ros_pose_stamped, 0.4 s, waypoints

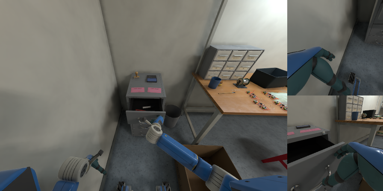R 576 -74 123, 61 33 -72, 52 -85 6, 78, tips 15 0 125, 21 92 125, 4 93 125. L 291 247 81, -7 -41 -91, -57 -74 37, 96, tips 15 12 123, 21 -106 124, 4 -106 125. Base. Head 0 40. Camera 136 0 732, 77 0 -64, 0 -100 0
right_pose: {position: {x: 0.5759, y: -0.0735, z: 0.1228}, orientation: {x: -0.889, y: -0.263, z: -0.367, w: 0.076}}
right_gripper: {position: 0.0779}
right_thumb: {thumb_x: 0.0154, thumb_y: -0.0001, thumb_z: 0.1245}
right_index: {index_x: 0.0207, index_y: 0.0922, index_z: 0.1252}
right_middle: {middle_x: 0.0042, middle_y: 0.0935, middle_z: 0.1251}
left_pose: {position: {x: 0.2909, y: 0.2467, z: 0.0809}, orientation: {x: 0.931, y: -0.298, z: 0.030, w: 0.208}}
left_gripper: {position: 0.0960}
left_thumb: {thumb_x: 0.0152, thumb_y: 0.0120, thumb_z: 0.1231}
left_index: {index_x: 0.0212, index_y: -0.1057, index_z: 0.1242}
left_middle: {middle_x: 0.0041, middle_y: -0.1062, middle_z: 0.1253}
base: {forward: 0.0000, left: 0.0000, turn_left: 0.000}
head: {pan: 0.000, tilt: 0.699}

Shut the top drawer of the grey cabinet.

right_pose: {position: {x: 0.6700, y: -0.0768, z: 0.1239}, orientation: {x: -0.888, y: -0.265, z: -0.368, w: 0.076}}
right_gripper: {position: 0.0797}
right_thumb: {thumb_x: 0.0153, thumb_y: -0.0006, thumb_z: 0.1244}
right_index: {index_x: 0.0228, index_y: 0.0973, index_z: 0.1252}
right_middle: {middle_x: 0.0043, middle_y: 0.0939, middle_z: 0.1250}
left_pose: {position: {x: 0.2911, y: 0.2468, z: 0.0810}, orientation: {x: 0.931, y: -0.298, z: 0.030, w: 0.208}}
base: {forward: -0.0001, left: 0.0000, turn_left: 0.000}
